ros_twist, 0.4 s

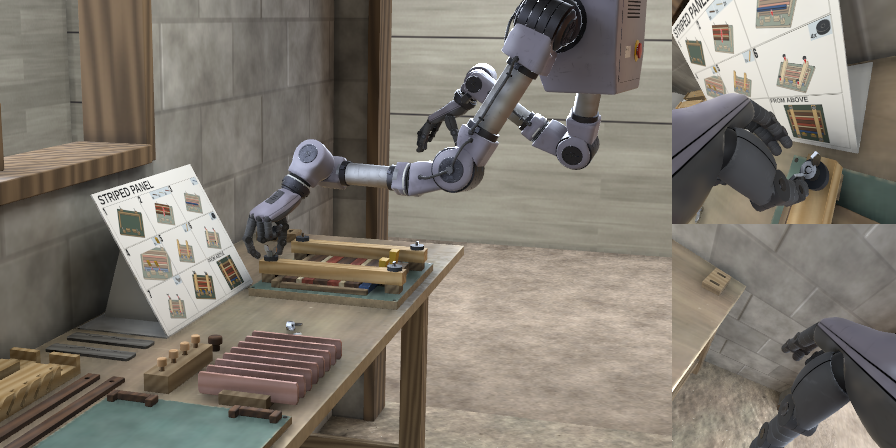R 480 -340 237, 0 0 -100, 100 0 0, 96, tips 15 -12 123, 26 105 124, 5 106 125, -16 106 122, -40 102 103. L 578 408 93, 1 0 -100, -57 -82 -1, 41, tips 18 -17 125, 23 -73 125, 5 -73 125, -11 -40 66, -27 -38 59. Base. Camera -558 2257 597, 45 -87 -20, -89 -46 1

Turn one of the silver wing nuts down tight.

right_twist: {linear: {x: 0.000, y: 0.000, z: 0.000}, angular: {x: 0.00, y: 0.00, z: 0.00}}
right_gripper: {position: 0.096}
right_thumb: {thumb_x: 0.000, thumb_y: 0.000, thumb_z: 0.000}
right_index: {index_x: 0.000, index_y: 0.000, index_z: 0.000}
right_middle: {middle_x: 0.000, middle_y: 0.000, middle_z: 0.000}
right_ring: {ring_x: 0.000, ring_y: 0.000, ring_z: 0.000}
right_little: {little_x: 0.000, little_y: 0.000, little_z: 0.000}
left_twist: {linear: {x: 0.061, y: 0.032, z: -0.002}, angular: {x: -0.02, y: 0.00, z: 0.37}}
left_gripper: {position: 0.039}
left_thumb: {thumb_x: -0.006, thumb_y: -0.006, thumb_z: 0.000}
left_index: {index_x: 0.000, index_y: 0.000, index_z: 0.000}
left_middle: {middle_x: 0.000, middle_y: 0.000, middle_z: 0.000}
left_ring: {ring_x: 0.000, ring_y: 0.000, ring_z: 0.000}
left_little: {little_x: 0.000, little_y: 0.000, little_z: 0.000}
cmd_vel: {linear: {x: 0.000, y: 0.000}, angular: {z: 0.000}}
